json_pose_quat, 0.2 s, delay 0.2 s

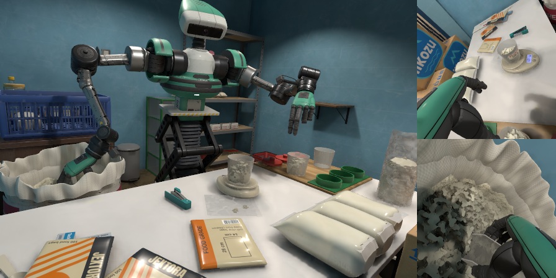R 312 -559 686, -15 -2 -99, 24 -97 -2, 51, tips 17 12 125, 21 78 126, 4 77 126, -13 76 122, -27 75 109. L 591 136 942, -1 1 -100, -60 80 1, 96, tips 15 12 123, 24 -106 124, 6 -106 126, -10 -40 66, -21 -39 60. Base. Camera 1207 -571 1083, -85 49 -22, 48 87 7
{"right": {"position": [0.312, -0.559, 0.686], "rotation": [0.001, 0.990, 0.120, -0.077], "gripper": 0.051, "thumb": [0.017, 0.012, 0.125], "index": [0.021, 0.078, 0.126], "middle": [0.004, 0.077, 0.126], "ring": [-0.013, 0.076, 0.122], "little": [-0.027, 0.075, 0.109]}, "left": {"position": [0.591, 0.136, 0.942], "rotation": [0.004, 0.316, -0.949, -0.004], "gripper": 0.096, "thumb": [0.015, 0.012, 0.123], "index": [0.024, -0.106, 0.124], "middle": [0.006, -0.106, 0.126], "ring": [-0.010, -0.040, 0.066], "little": [-0.021, -0.039, 0.060]}, "base": [0.000, 0.000, 0.000]}

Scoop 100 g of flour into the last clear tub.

{"right": {"position": [0.347, -0.551, 0.687], "rotation": [-0.013, 0.989, 0.123, 0.085], "gripper": 0.036, "thumb": [0.019, 0.068, 0.103], "index": [0.020, 0.046, 0.116], "middle": [0.004, 0.059, 0.120], "ring": [-0.012, 0.070, 0.120], "little": [-0.027, 0.072, 0.109]}, "left": {"thumb": [0.015, 0.013, 0.122], "middle": [0.006, -0.107, 0.125]}}
